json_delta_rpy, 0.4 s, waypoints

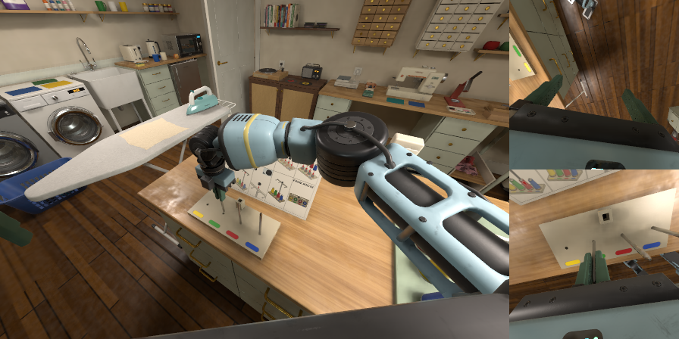R 515 71 121, -1 -1 -100, -60 -80 2, 7. L 281 396 311, 0 0 -100, -43 90 0, 110. Base. Camera 146 -8 566, 74 -7 -67, -10 -100 0

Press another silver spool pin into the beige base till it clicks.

{"right": {"position": {"x": -0.6, "y": 1.9, "z": -4.2}, "rotation": {"roll": 0.0, "pitch": -0.1, "yaw": 0.0}, "grip": 0.00}, "left": {"position": {"x": 0.0, "y": 0.0, "z": 0.2}}, "base": {"forward": 0.0, "left": 0.3, "turn_left": 0.0}}
